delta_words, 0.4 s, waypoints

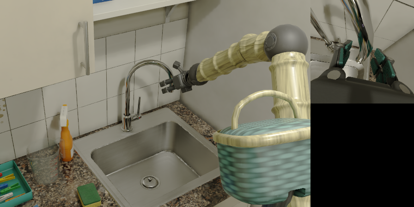R 117 908 1495, -41 64 65, 85 1 53, 64. Camera 1313, 3 56 83, 100 -5 0

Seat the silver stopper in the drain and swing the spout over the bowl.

R up 1 near 1 tipaway 0 close 39
